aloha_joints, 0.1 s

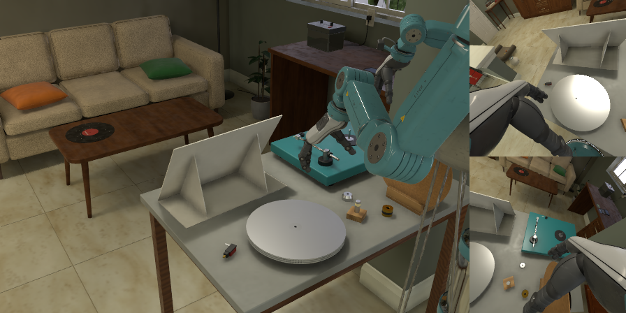R joints 21 37 -32 102 28 -88 78, 430 -258 376, -15 35 -92, 70 -62 -35, 96, tips 15 -12 123, 21 106 124, 4 106 125. L joints 18 11 -43 97 4 -93 89, 391 76 327, -15 -35 -92, -70 -63 35, 96, tips 15 12 123, 21 -106 124, 4 -106 125. Torso joints 668. Base. Camera -165 1009 904, 61 -64 -47, -73 -68 -1
[0.316, 0.192, -0.757, 1.686, 0.076, -1.627, 1.558, 1.00, 0.015, 0.012, 0.123, 0.021, -0.106, 0.124, 0.004, -0.106, 0.125, 0.369, 0.642, -0.555, 1.786, 0.496, -1.534, 1.368, 1.00, 0.015, -0.012, 0.123, 0.021, 0.106, 0.124, 0.004, 0.106, 0.125, 0.668, 0.000, 0.000, 0.000]

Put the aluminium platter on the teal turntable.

[0.324, 0.198, -0.763, 1.696, 0.086, -1.636, 1.564, 1.00, 0.015, 0.012, 0.123, 0.021, -0.106, 0.124, 0.004, -0.106, 0.125, 0.353, 0.625, -0.521, 1.798, 0.480, -1.554, 1.348, 1.00, 0.015, -0.012, 0.123, 0.021, 0.106, 0.124, 0.004, 0.106, 0.125, 0.645, 0.000, 0.000, 0.000]
